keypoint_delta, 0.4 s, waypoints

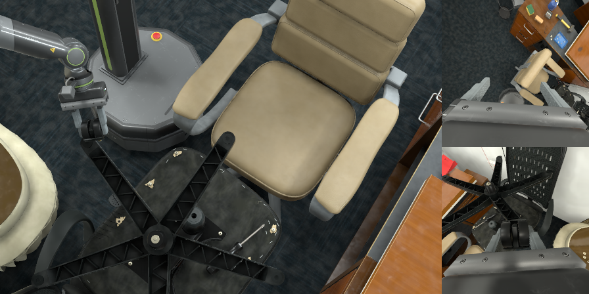R -254 1389 607, 18 75 -63, -98 16 -10, 49. L 515 1048 1523, 23 94 -23, -2 -23 -97, 110. Camera 2478, 5 92 38, 100 -5 0

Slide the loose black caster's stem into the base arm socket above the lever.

R462517500489503500509499502 L500500500500500500500500500
